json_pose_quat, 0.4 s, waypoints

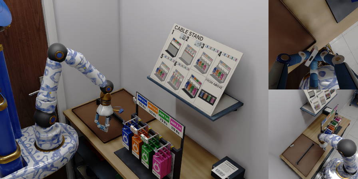R 353 -82 100, -17 -7 -98, -92 -34 19, 7, tips 0 -16 145, 7 6 143, -7 6 143. Base. Camera -404 -1342 1290, 51 67 -54, 79 -61 0
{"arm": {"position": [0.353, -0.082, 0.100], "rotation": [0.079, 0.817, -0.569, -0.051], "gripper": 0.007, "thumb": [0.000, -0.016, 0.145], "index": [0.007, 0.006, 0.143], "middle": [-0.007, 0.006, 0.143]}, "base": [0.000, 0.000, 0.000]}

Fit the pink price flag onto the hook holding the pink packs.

{"arm": {"position": [0.353, -0.082, 0.154], "gripper": 0.001, "thumb": [0.000, -0.010, 0.142], "index": [0.004, 0.002, 0.141], "middle": [-0.004, 0.002, 0.141]}}
